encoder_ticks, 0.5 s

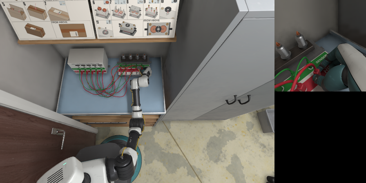R joints 41 19 68 3 -57 76, 697 -422 966, 62 33 -71, 42 -91 -6, 0, tips 17 38 124, 16 59 125, 7 45 62, -10 43 56, -22 42 51. Torso joints 354. Base. Camera 99 -282 2094, 34 -5 -94, -19 -98 -1
2518,2263,2823,2078,1399,2916,0,17,38,124,16,59,125,7,45,62,-10,43,56,-22,42,51,354,0,0,2048

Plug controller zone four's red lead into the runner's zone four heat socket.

2495,2251,2812,2038,1451,2924,0,21,71,107,23,26,107,6,45,62,-10,43,56,-21,41,51,354,0,0,2048
